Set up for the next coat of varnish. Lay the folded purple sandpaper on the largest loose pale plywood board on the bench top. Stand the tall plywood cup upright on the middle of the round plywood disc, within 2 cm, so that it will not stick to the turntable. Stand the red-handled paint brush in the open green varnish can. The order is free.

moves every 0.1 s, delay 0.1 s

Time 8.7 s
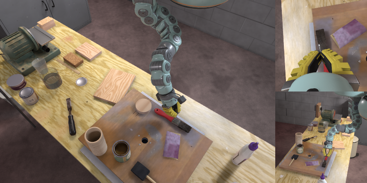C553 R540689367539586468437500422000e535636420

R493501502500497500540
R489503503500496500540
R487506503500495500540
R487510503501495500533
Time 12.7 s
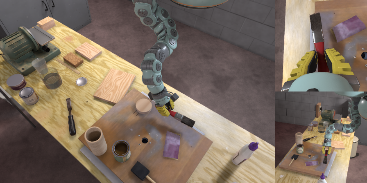C553 R533688369543587474446501416018e530637419

hold
R496495491498497503500
R492491481495494507500
R488490469492492511500
R485494462491490514500
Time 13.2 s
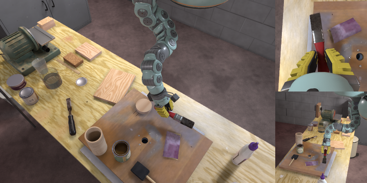C553 R531686366539588473450495413018e529637416

R480495456490488517500
R478493454490486519500
R475488456490485520500
R474483461491484521500
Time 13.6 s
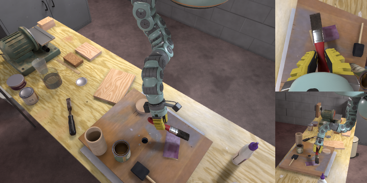C553 R524684348523591466470474408018e524637404

R473478466492484522500
R472473469492485522500
R471470473494485522500
R471469476495485523500
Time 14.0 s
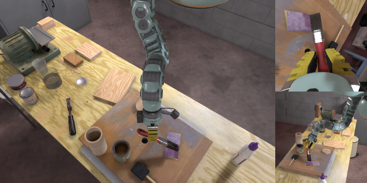C553 R512675332503591458503458409018e518634394

R471469480496485523500
R472471485497486523500
R472474489498486524500
R473477492499487524500
